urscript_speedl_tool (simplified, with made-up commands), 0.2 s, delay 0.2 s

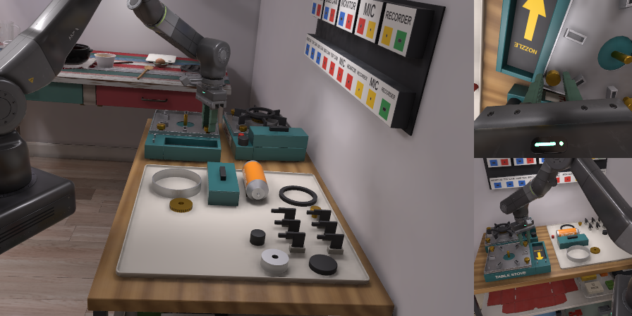R -44 450 1305, 0 100 -1, -51 0 86, 33. Base. Camera 532, 4 39 92, 100 -10 0

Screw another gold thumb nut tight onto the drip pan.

speedl(in_tool([0.000, 0.000, 0.000, 0.00, 0.00, 0.00]), a=5)
rq_move(255)
set_base([0.000, 0.000, 0.00])
